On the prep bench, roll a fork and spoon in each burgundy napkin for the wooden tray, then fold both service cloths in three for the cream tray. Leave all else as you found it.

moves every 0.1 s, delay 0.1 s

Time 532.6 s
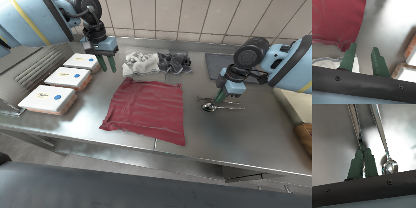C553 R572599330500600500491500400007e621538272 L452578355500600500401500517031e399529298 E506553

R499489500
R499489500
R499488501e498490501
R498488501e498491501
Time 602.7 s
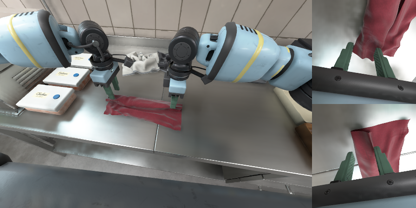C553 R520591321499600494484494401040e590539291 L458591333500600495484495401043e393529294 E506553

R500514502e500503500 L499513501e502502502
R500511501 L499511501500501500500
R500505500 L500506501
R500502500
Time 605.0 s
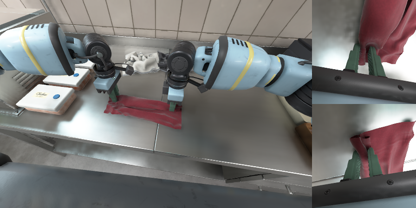C553 R520599320499600495483495402012e590542291 L458598332499600495483495402013e393531295 E506553

R500502498500500500497 L499503498500500500496
R500502498 L499503497
R500502498500500500495 L499503497500500500495
R500502498500500500495 L499503497500500500495
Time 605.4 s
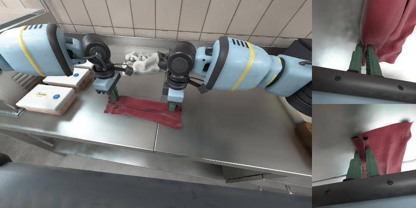C553 R519599319499600495483495402006e590542291 L457598331499600495483495402006e392531294 E506553

R500502498 L499503497
hold
hold
R500502500500500500490 L499503500500500500490
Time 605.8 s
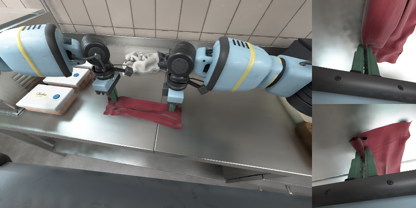C553 R519599319499600495483495402006e590542291 L457598330499600495483495402004e392531294 E506553

hold
hold
hold
R501498501 L499499500
R501493502 L499494501
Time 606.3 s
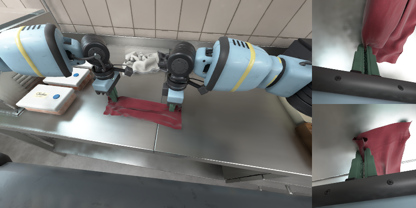C553 R519599319499600495484495401004e590542291 L457598330500600495483495402003e392531294 E506553

R501488504500501500500 L500490503
R501486505 L501487505
R501485507 L501485507
R501485508 L502485509500501500500
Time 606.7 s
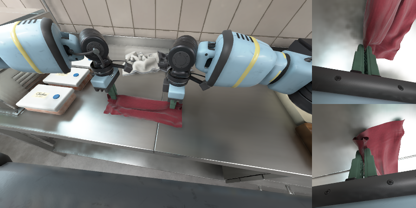C553 R520595320499600495483495402004e590540291 L457594331500600495483495402003e392530294 E506553

R502486511 L502486511
R503487513 L503487512
R503491514 L503491514
R503495514 L502495515
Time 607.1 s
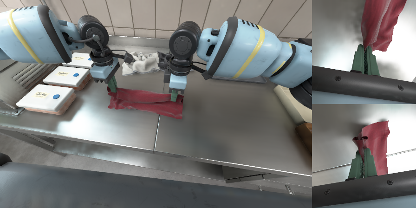C553 R520588325499600495483495402004e589537291 L458588336500600495482495402003e395528295 E506553

R502498514 L502498514
R502499513 L502499512
R501499507 L501500507
hold
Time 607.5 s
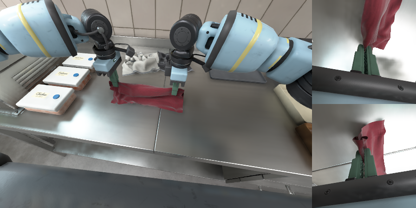C553 R521587330499600495483495402004e587537292 L459587342499600495482495402003e399527297 E506553

R500500500
hold
hold
R500491500e500491499 L500491500
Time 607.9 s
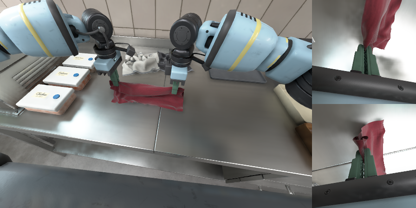C553 R522587331499600495483495402004e586537292 L460587343499600495482495402003e399528297 E506553

R500481499 L500481499
R501475499 L501475498
R502475499 L501475498
R503474500500499499500 L501473498499499500500e503486498
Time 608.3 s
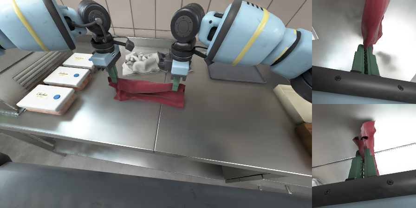C553 R522580331499600495483495402004e586533292 L460580342500600495482495402003e399525297 E506553

R503474500500498499500 L502473496499498500500e503484497
R505475499500498500500 L505475495500498501500
R510477499500498500500 L509477494500498501500
R521479499500496500500 L519478490500496500500
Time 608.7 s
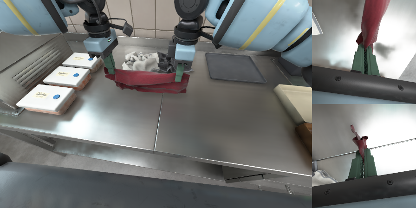C553 R523569331499600495485495401004e586527291 L461569341499600495485495401003e401518296 E506553

R531480500500494500500e521487490 L529480487500494500500
R539484499499493500500e526483486 L537484484500493500500
R542488498500492500500e530489484 L541488481500493500500
R543494498500492499500e529497485 L542494479500492500500
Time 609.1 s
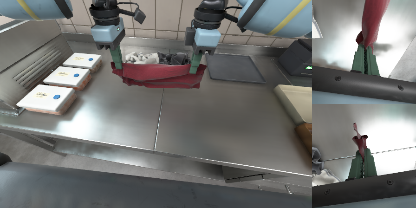C553 R536560331500600495493495400004e595521287 L473560335499600495493495400003e408513297 E506553

R542496499500492499500e527499485 L542496479500491499500
R542499498500491499500e527501484 L543499478499491499500
R543499498500490500500e527497481 L545499477500491500500
R543499497500490500500e526495479 L546499475500491500500
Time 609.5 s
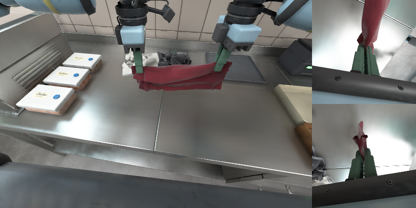C553 R555558330501600495506495400004e607521280 L492558326500600495506495400003e420509299 E506553

R543499496500490499500 L546499475500490499500
R541499496500490499500 L545499475500490499500
R540500497500491500500 L544499475500490500500
R538500497500491500500 L542499476500491500500
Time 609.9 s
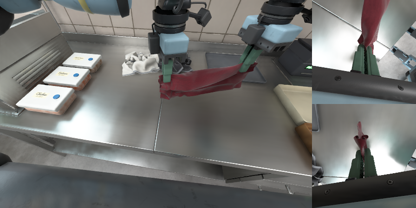C553 R574558328502600495521495402004e618521271 L512558315501600495521495402003e436506300 E506553

R535500496500491499500 L540500478500492500500e535493493
R531499496500492499500 L536500480499492499500e532493492
R525499497500494500500 L530500483500493499500e527496493
R515500499500496500500 L517500490500496500500
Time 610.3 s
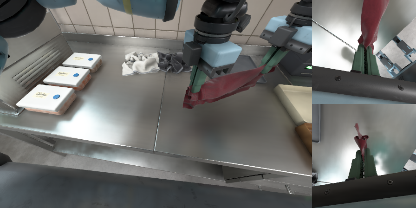C553 R589558326502600495534495406004e625523265 L530558305502600495534495406003e452503297 E506553

L505499497
hold
hold
L500500500
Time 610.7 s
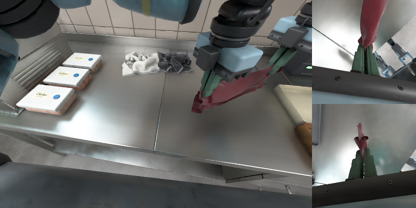C553 R593558326502600495537495407004e627524263 L534558302502600495537495407003e456503296 E506553

hold
hold
B500499498
B501495492
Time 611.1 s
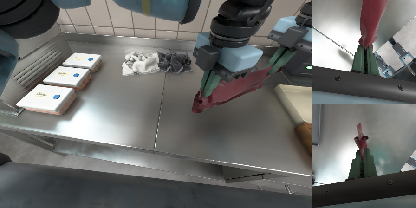C553 R593558326502600495537495407004e626524263 L534558302502600495537495407003e456503296 E506553

B502489485
B503484479
B504479473
B505475467
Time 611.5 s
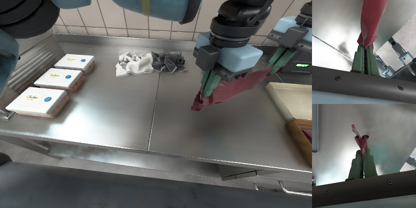C553 R593558326502600495537495407004e627524263 L534558302502600495537495407003e457503296 E506553

B506472462
B507470459
B507467456
B506465453
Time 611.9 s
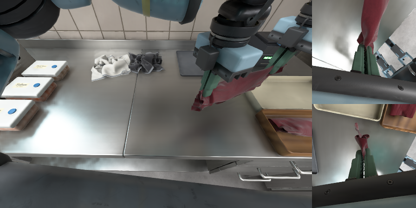C553 R593558326502600495537495407004e627524263 L534558302502600495537495407003e456503296 E506553

B506464451
B507464451
B507464451
B507465453
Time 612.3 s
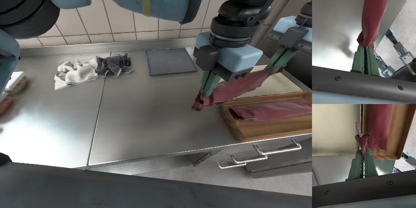C553 R593558326502600495537495407004e626524263 L534558302502600495537495407003e456503296 E506553

B506467456
B506470459
R499499499 B505473463
B505476468
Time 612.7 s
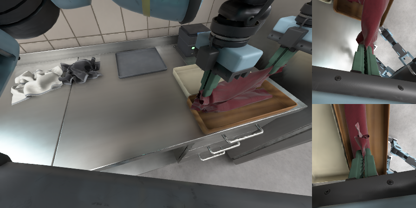C553 R593558326502600495537495407004e626524263 L534558302501600495537495407003e456503296 E506553

B504481474
B503485480
B502490486
B501495493
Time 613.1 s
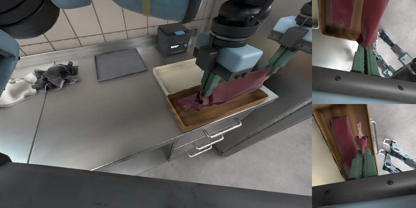C553 R593558326502600495538495407004e627524262 L534558302501600495537495407003e457503296 E506553

hold
hold
L499500500
hold
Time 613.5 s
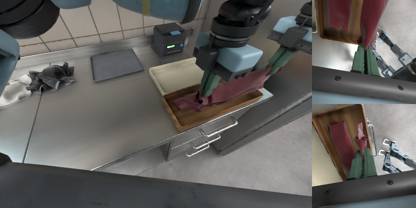C553 R593558326502600495538495407004e627524263 L534558302502600495537495407003e456503296 E506553

hold
hold
hold
hold
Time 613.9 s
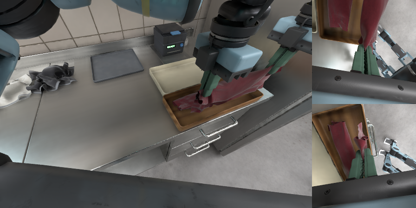C553 R593558326502600495537495407004e626524263 L534558302502600495537495407003e456503296 E506553

hold
E488498
E464493
E437488
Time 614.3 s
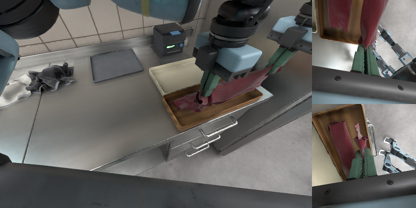C553 R593558326502600495538495408004e626524263 L534558302502600495537495407003e456503296 E505553

E425485
E436487
hold
hold
